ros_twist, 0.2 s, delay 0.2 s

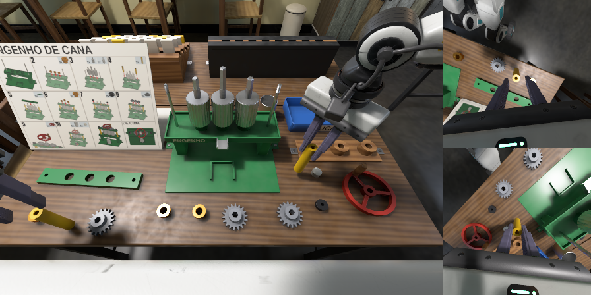R 401 -216 125, 0 0 -100, 76 64 0, 23. L 257 388 138, 0 0 -100, -50 86 0, 46. Base. Head 0 55. Camera 142 0 509, 57 0 -82, 0 -100 0

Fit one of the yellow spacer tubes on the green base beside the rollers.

right_twist: {linear: {x: 0.041, y: 0.035, z: 0.252}, angular: {x: 0.00, y: 0.00, z: 0.00}}
right_gripper: {position: 0.000}
left_twist: {linear: {x: 0.000, y: 0.000, z: 0.000}, angular: {x: 0.00, y: 0.00, z: 0.00}}
left_gripper: {position: 0.046}
cmd_vel: {linear: {x: 0.000, y: 0.000}, angular: {z: 0.00}}
head: {pan: 0.00, tilt: 0.00}
